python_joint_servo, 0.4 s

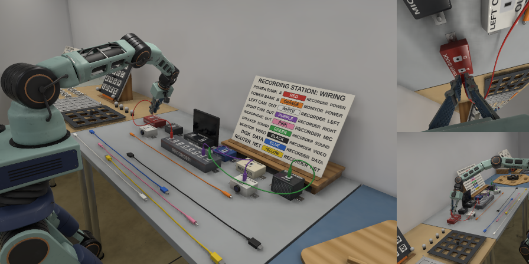R joints -11 75 33 46 2 49 -74, 651 430 80, 0 57 -82, -100 -1 -1, 11. Torso joints 370. Base. Camera -103 -822 533, 61 70 -37, 76 -64 3
arm.servo_j([-0.198, 1.312, 0.573, 0.812, 0.031, 0.861, -1.293])
arm.gripper.move(0.011)
torso.move(0.370)
base.move(0.000, 0.000, 0.000)

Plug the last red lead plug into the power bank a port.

arm.servo_j([-0.200, 1.316, 0.572, 0.812, 0.031, 0.855, -1.294])
arm.gripper.move(0.000)
